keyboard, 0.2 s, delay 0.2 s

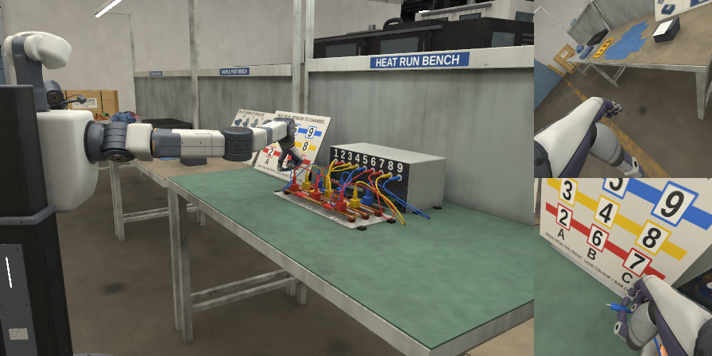R 69 373 1648, -31 94 13, 74 15 66, 1, tips 18 35 106, 18 57 108, 7 44 66, -10 41 58, -22 41 53. L -797 249 1705, 0 100 0, 3 0 -100, 96, tips 15 12 123, 21 -106 124, 4 -106 125, -13 -107 122, -28 -104 102. Base. Camera 1252, 0 23 97, 100 0 0

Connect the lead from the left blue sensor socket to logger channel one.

R> d18 r9 s10 k2 e13 l5 x1 thumb -1 1 0 middle 0 0 -1 ring 1 1 -1 little 0 0 -1
